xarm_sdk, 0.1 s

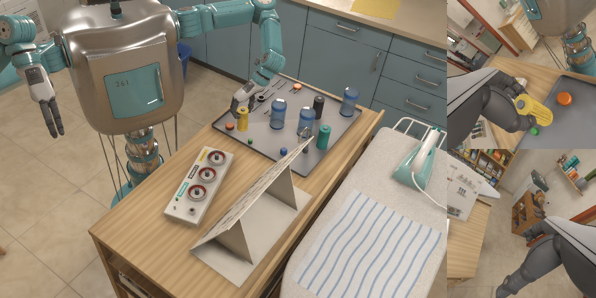R 442 -273 443, 0 0 -100, 100 0 0, 96, tips 15 -12 123, 21 106 124, 4 106 125. L 303 343 123, -1 1 -100, -9 100 1, 34, tips 15 -21 124, 24 -71 126, 6 -71 126. Base. Camera 1342 -221 1142, -63 29 -72, 43 90 0
right.set_servo_cartesian([442.2, -272.6, 443.1, 179.9, 0.0, 90.1])
right.set_gripper_position(850)
right.move_thumb(15.0, -12.0, 123.1)
right.move_index(21.2, 105.6, 124.3)
right.move_middle(4.0, 106.3, 125.3)
left.set_servo_cartesian([303.5, 342.6, 122.9, 179.7, -0.5, -174.6])
left.set_gripper_position(303)
left.move_thumb(14.8, -21.4, 124.4)
left.move_index(24.2, -70.6, 125.5)
left.move_middle(6.3, -70.6, 125.5)
base.move(0.0, 0.0, 0.0)

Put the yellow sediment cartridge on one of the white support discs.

right.set_servo_cartesian([442.3, -272.8, 443.1, 179.9, 0.0, 90.1])
left.set_servo_cartesian([331.3, 298.2, 131.9, 179.9, 0.0, -175.6])
left.set_gripper_position(172)
left.move_thumb(16.4, -43.7, 119.1)
left.move_index(22.7, -59.5, 123.1)
left.move_middle(6.0, -59.2, 122.0)
base.move(-0.1, 0.1, 0.0)
